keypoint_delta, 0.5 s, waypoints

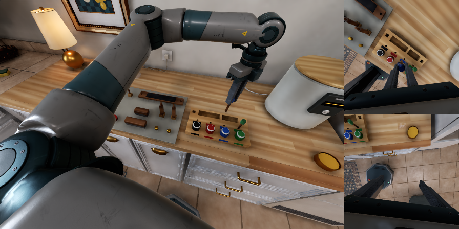R 524 277 -16, 0 100 0, 87 0 -50, 128. L 256 375 398, -1 100 0, 87 1 50, 22. Base. Head 30 50. Camera 1503, 0 77 64, 100 0 0

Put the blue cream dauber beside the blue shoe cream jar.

R499500500500499501500499501 L522516489484500490522501511 B500500500
